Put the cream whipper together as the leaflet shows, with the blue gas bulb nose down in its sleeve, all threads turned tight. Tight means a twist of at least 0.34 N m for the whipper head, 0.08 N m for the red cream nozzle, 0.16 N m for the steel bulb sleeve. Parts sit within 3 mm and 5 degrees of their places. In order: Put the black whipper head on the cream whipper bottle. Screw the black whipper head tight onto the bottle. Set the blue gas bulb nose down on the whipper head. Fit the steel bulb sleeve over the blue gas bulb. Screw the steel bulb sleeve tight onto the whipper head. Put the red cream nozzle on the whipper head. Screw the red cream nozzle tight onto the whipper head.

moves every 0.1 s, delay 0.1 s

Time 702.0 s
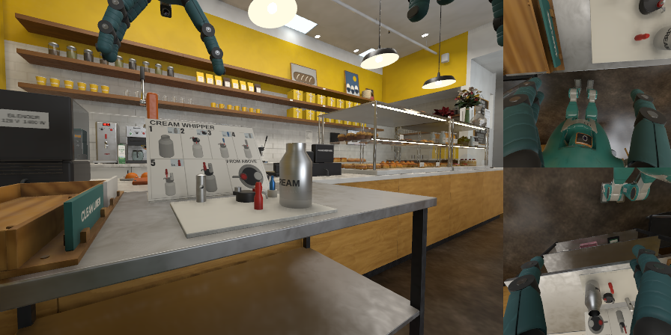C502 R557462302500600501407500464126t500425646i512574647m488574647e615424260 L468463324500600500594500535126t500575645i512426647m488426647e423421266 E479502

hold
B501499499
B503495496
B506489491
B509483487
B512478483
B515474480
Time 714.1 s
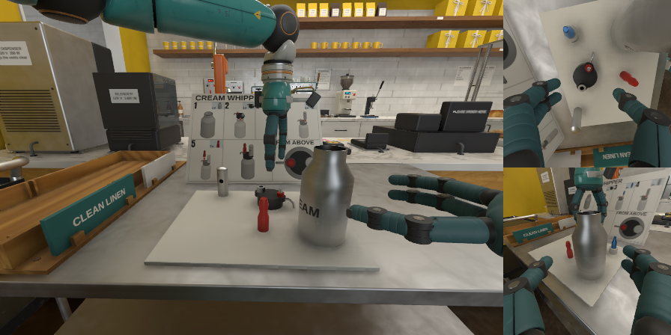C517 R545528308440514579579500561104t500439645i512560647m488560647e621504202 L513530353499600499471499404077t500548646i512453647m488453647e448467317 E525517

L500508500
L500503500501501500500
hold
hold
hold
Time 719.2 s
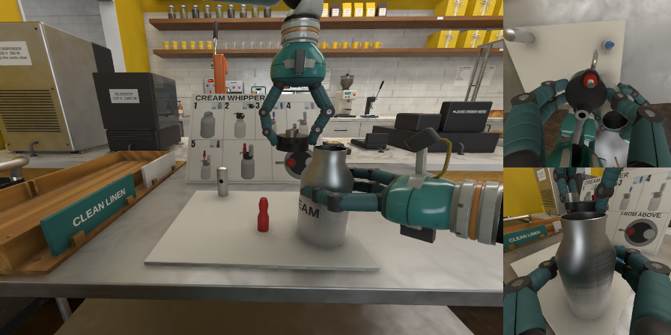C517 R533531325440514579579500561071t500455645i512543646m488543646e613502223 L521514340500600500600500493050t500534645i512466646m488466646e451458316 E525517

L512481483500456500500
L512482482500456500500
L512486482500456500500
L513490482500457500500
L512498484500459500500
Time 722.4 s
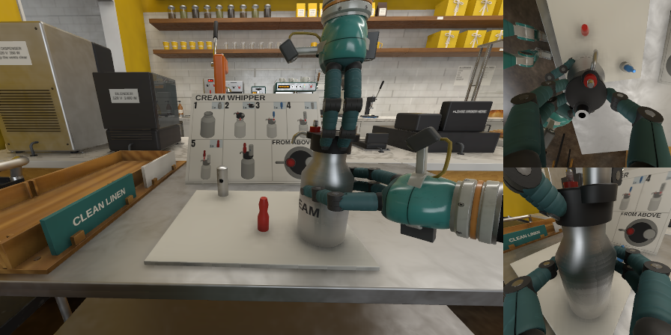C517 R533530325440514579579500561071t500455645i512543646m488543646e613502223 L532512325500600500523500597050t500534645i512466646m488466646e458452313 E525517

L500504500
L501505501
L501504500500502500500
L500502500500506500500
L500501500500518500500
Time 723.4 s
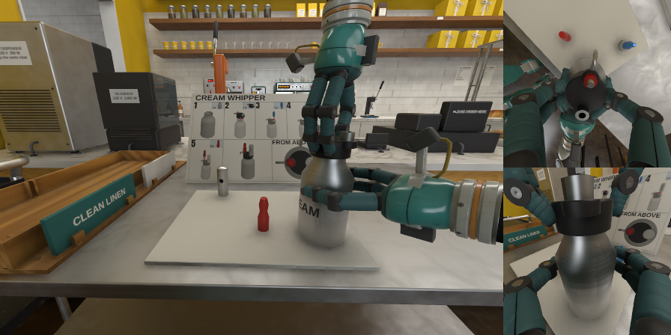C517 R533530326440514579580500560071t500455645i512543646m488543646e613502223 L532514325500600499574500567050t500533645i512466646m488466646e458455314 E525517

L500501500501551500500
L500501500500551500500
L500501501500551500500
L499501501500551500500
L499501501500551500500
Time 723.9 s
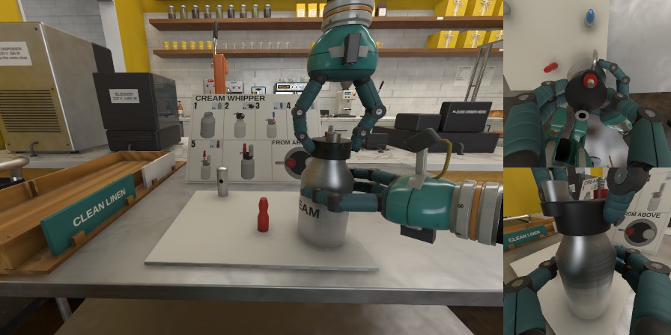C517 R533531326440514579580499560071t500455645i512544646m488543646e613502223 L532515325500600500598500479050t500533645i512466646m488466646e458457314 E525517

L499501501500551500500
L500501501500551500500
L500501501501551500500
L499501501501551500500
L499501501500551501500
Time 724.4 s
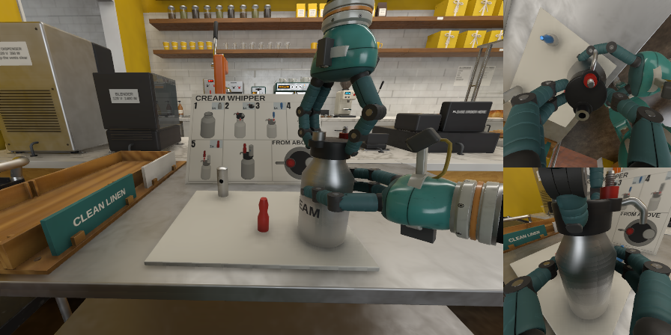C517 R533531326440514579580500560071t500455645i512544646m488543646e613502223 L532515325500600500541500409050t500533645i512466646m488466646e458459315 E525517

L500501502500551501500
L500501502500551500500
L500501501500551500500
L500501501500551500500
L500501501500550500500
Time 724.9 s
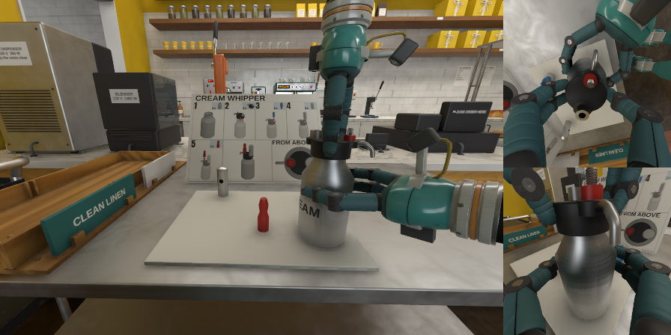C517 R533531326440514579580500560071t500455645i512544646m488543646e613502223 L532515325500600500450500413050t500534645i512466646m488466646e458461315 E525517

L500501501500548500500
L501501501500539500500e500499500
L501501501500527500500
L501501501501514500500
hold
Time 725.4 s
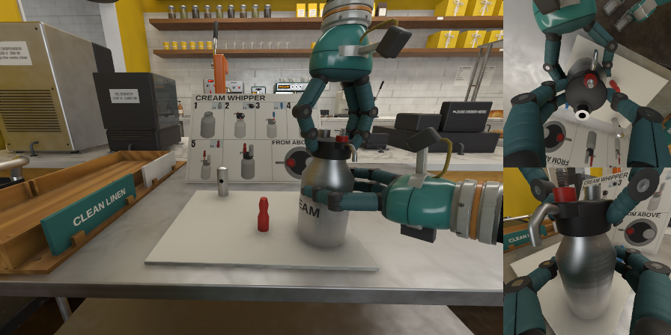C517 R533530326440514579580500560071t500455645i512544646m488543646e613502223 L532515325499600499404499471050t500534645i512466646m488466646e458461315 E525517

L501501501500501499500
hold
hold
L501501501500499500500t500471490i500523494m500523494
Lt500490498i500508499m500508499
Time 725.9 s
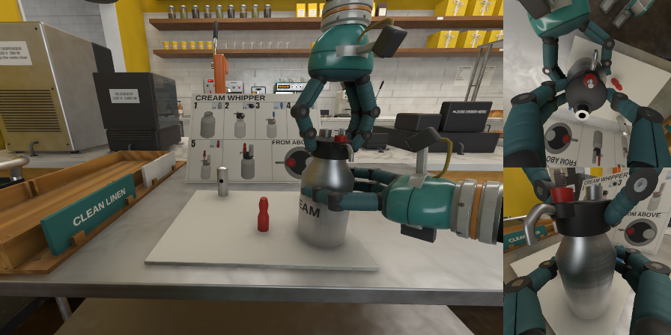C517 R533530326440514579580500560071t500455645i512544646m488543646e613502223 L532514325500600500403500476050t500534645i512466646m488466646e458461315 E525517

Lt500501500i500499500m500499500
Lt500502500i500498500m500498500
Lt500502500i500496500m500496500
L500500501500498500500t500503500i500495500m500495500
L500494500500490500500t500508500i500492500m500492500
L500487500500480500500t500509500i500493500m500493500
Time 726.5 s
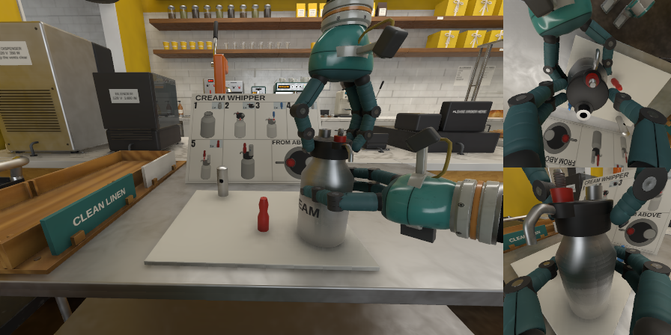C517 R533530325440514579579500561071t500455645i512544646m488543646e613502223 L532514325500600500404500473060t500539645i512462646m488462646e458461315 E525517

L500483500500466500500t500506500
L500483499500454500500t500502500
L500489499500448500500
L501495500500447500500
L501499501500447500500
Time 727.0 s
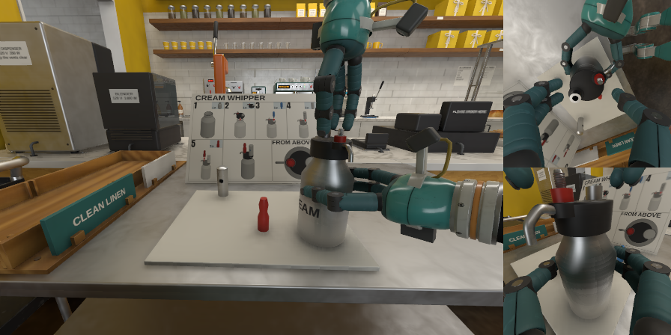C517 R533530325440514579579500561071t500455645i512544646m488543646e613502223 L532507325500600500448500414072t500546645i512457646m488456646e459457314 E525517

L501500500500447500500
L500501500500447500500
L500500500501448500500e499493499
L500500500501447500500
L501500500500447499500
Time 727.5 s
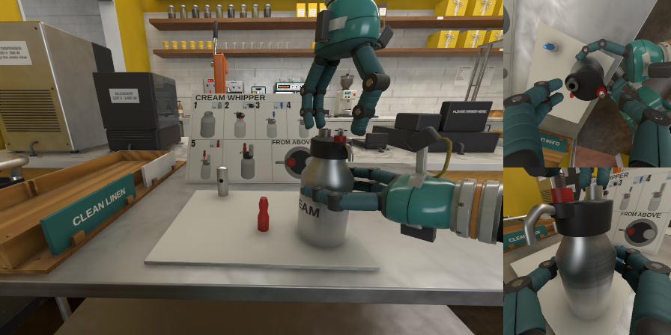C517 R533530325440514579579500561071t500455645i512544646m488543646e613502223 L532507325499600500542500409072t500546645i512457646m488456646e459454314 E525517

L501500501500447499500
L500500501500447500500
L500500500500447500500
L500500500500447500500
L500500501500447500500e500493498
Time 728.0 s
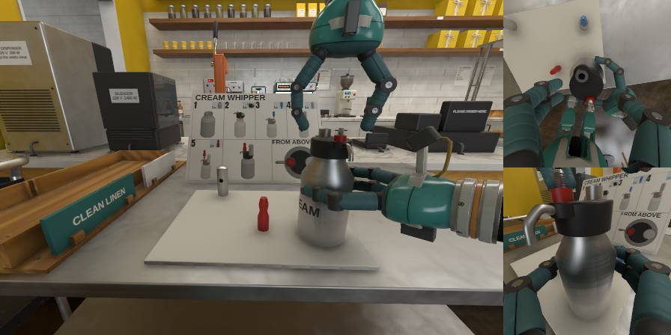C517 R533530325440514579579500561071t500455645i512544646m488543646e613502223 L532507325500600500599500485072t500546645i512457646m488456646e459452313 E525517

L500501501500447500500
L500500500500447500500
L500500500500447500500
L500500501500447500500
L500500500500448500500
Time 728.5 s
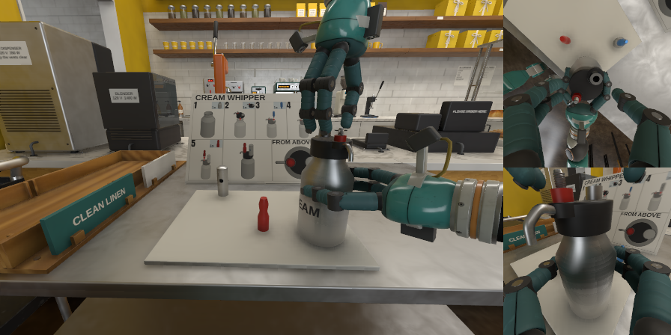C517 R533530325440514579579500561071t500455645i512544646m488543646e613502223 L532507326500600500567500574072t500546645i512457646m488456646e459449312 E525517

L500500500500447500500
L500500500501447500500
L499501500500447500500e499491497
L499500500500447499500
L500500500500447499500
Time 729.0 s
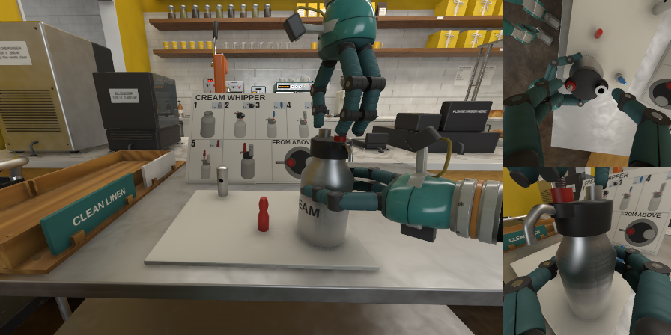C517 R533530325440514579579500561071t500455645i512544646m488543646e613502223 L532507326500600500476500597072t500546645i512457646m488456646e459446311 E525517

L500503500500448500500
L500508500500447500500
L500514500500449500500
L500516500500460500500
L500513500500472500500
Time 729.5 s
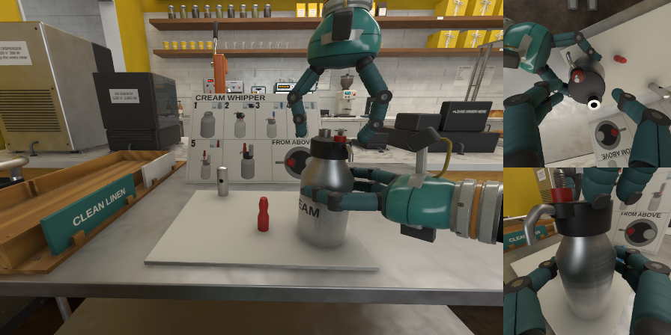C517 R533530325440514579579500561071t500455645i512543646m488543646e613502223 L532511325500600500407500538072t500546645i512457646m488456646e459444311 E525517

L500508499500485500500
L500503499
L500501500500499500500
hold
hold
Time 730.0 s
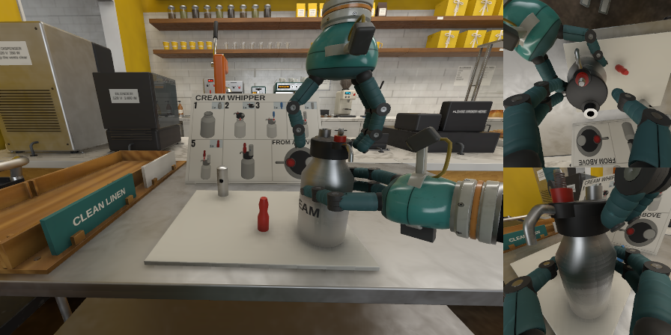C517 R533530325440514579579500561071t500455645i512544646m488543646e613502223 L532514325500600500402500519072t500546645i512457646m488456646e459444311 E525517

hold
L499500500t500494500i500505500m500505500
L499500499500499500500
Li500505500m500505500
Lt500495500i500505500m500505500
Lt500495500i500505500m500505500
Li500505500m500505500
